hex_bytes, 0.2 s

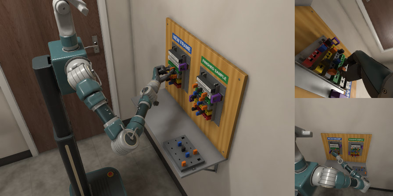R 107 788 1255, 87 -25 43, -44 -1 90, 0, tips 15 38 124, 17 58 125, 7 45 62, -10 43 56, -22 42 51. Base. Camera 1974, -2 62 79, 100 3 0

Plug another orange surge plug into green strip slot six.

8028027EB800800800FFF800800800800800800800800800800800800800800800800800800
